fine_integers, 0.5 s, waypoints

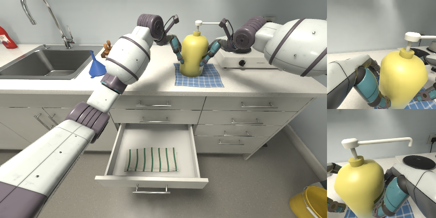R 927 -221 999, 19 54 -82, 94 -34 0, 86, tips 21 5 153, 28 113 154, 6 112 154. L 948 -98 1005, -3 -57 -82, -100 6 0, 84, tips 22 -5 153, 29 -111 155, 6 -109 155. Base. Head 0 46. Camera 238 0 1316, 69 0 -72, 0 -100 0
92720,-22107,99917,-22140,-15558,-6974,8649,2078,540,15316,2848,11304,15433,584,11154,15434,94775,-9814,100514,18104,-19209,5765,8442,2164,-549,15342,2874,-11121,15462,611,-10940,15457,0,0,0,9,8028

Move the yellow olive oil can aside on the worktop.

93591,-19204,99959,-22083,-15612,-6991,6299,2224,3811,15097,2924,9029,15423,571,9971,15370,94486,-12928,100491,18069,-19242,5763,6654,2349,-4278,14917,2916,-8781,15330,559,-9899,15340,1,-2,2,33,8021
